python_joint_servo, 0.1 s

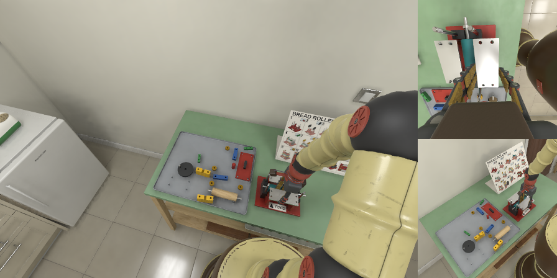R joints 26 0 43 115 0 22 81, 370 -165 131, 0 0 -100, -95 30 1, 57. Torso joints 349. Base. Camera 52 184 974, 62 -4 -79, -6 -100 0
arm.servo_j([0.458, 0.003, 0.751, 2.009, 0.007, 0.380, 1.413])
arm.gripper.move(0.057)
torso.move(0.349)
base.move(0.000, 0.000, 0.000)

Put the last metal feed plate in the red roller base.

arm.servo_j([0.458, 0.016, 0.763, 2.003, 0.006, 0.357, 1.414])
arm.gripper.move(0.048)
